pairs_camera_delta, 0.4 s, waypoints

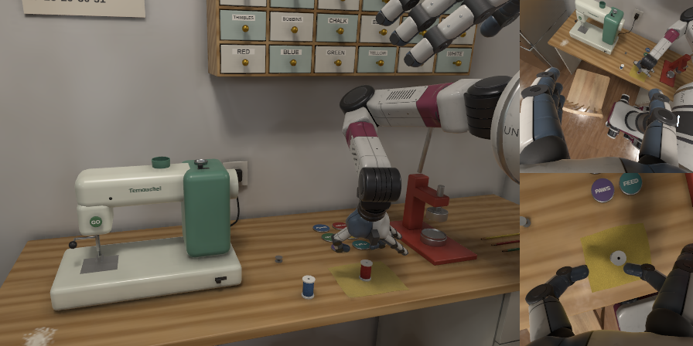R 242 187 986, 0 70 71, 100 -6 6, 47, tips 0 -34 129, 23 103 129, 0 31 130, -23 103 129. L 184 -138 380, -40 46 79, 81 -24 54, 126, tips 0 76 145, 23 -74 147, 0 -74 147, -23 -74 147. Camera 555, 1 -95 -30

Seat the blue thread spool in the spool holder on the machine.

R: position x=-66 y=+3 z=-34 rotation rx=+1.4 ry=-21.2 rz=-6.3 grip=+1 thumb thumb_x=+0 thumb_y=+0 thumb_z=+0 index index_x=+0 index_y=+0 index_z=+0 middle middle_x=+0 middle_y=+0 middle_z=+0 ring ring_x=+0 ring_y=+0 ring_z=+0 | L: position x=+0 y=+0 z=+0
